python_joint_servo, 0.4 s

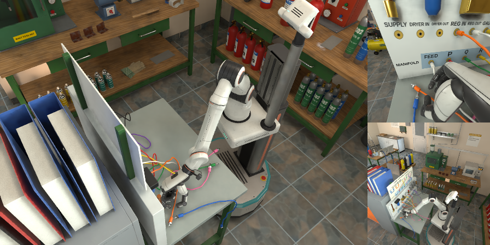R joints -35 31 117 43 -23 29, 620 384 30, 17 54 -83, 95 -30 0, 9, tips 24 44 154, 25 88 156, 9 61 105, -14 57 94, -30 55 84. Torso joints 540. Base. Camera 831 953 1409, -26 -58 -77, -92 39 1
arm.servo_j([-0.612, 0.548, 2.035, 0.758, -0.393, 0.499])
arm.gripper.move(0.009)
arm.move_thumb(0.024, 0.044, 0.154)
arm.move_index(0.025, 0.088, 0.156)
arm.move_middle(0.009, 0.061, 0.105)
arm.move_ring(-0.014, 0.057, 0.094)
arm.move_little(-0.030, 0.055, 0.084)
torso.move(0.540)
base.move(0.000, 0.000, 0.000)

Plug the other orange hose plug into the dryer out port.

arm.servo_j([-0.623, 0.631, 1.951, 0.781, -0.396, 0.483])
arm.gripper.move(0.000)
arm.move_thumb(0.025, 0.050, 0.153)
arm.move_index(0.026, 0.083, 0.154)
arm.move_middle(0.009, 0.062, 0.104)
arm.move_ring(-0.014, 0.057, 0.093)
arm.move_little(-0.030, 0.056, 0.083)
